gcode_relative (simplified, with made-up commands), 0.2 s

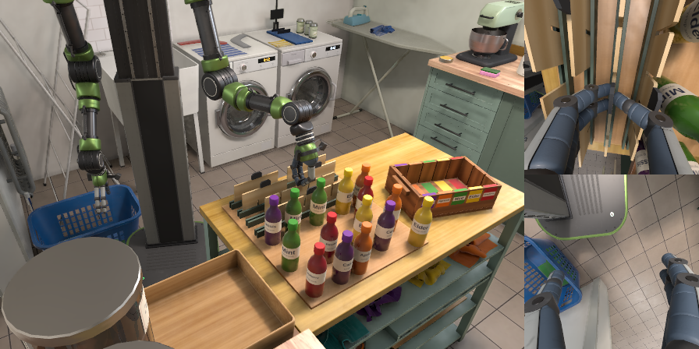R 99 -224 696, 9 0 -100, 100 -1 9, 126, tips 0 -75 146, 12 74 147, -12 74 147. L 462 516 972, -8 -3 -100, 91 40 -8, 0, tips 0 8 144, 12 -8 146, -12 -8 146. Base. Camera 1514 195 1731, -82 14 -56, 16 99 1

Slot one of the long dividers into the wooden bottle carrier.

T2 G91 G1 X0.1 Y-0.2 Z0.9
T2 M100 (middle) 0.0 1.4 -0.4
